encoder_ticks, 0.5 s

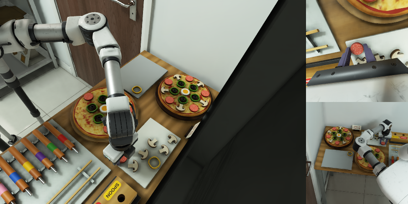R joints -5 99 99 91 81 82 -40, 666 -356 22, 0 0 -100, 70 71 0, 38. Torso joints 565. Base. Camera 669 -612 674, 17 59 -79, 98 -14 11
1994,3170,3170,3078,2971,2977,1594,38,565,0,0,2048

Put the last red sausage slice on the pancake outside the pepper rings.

1985,3189,3153,3089,2953,2991,1578,37,565,0,0,2048
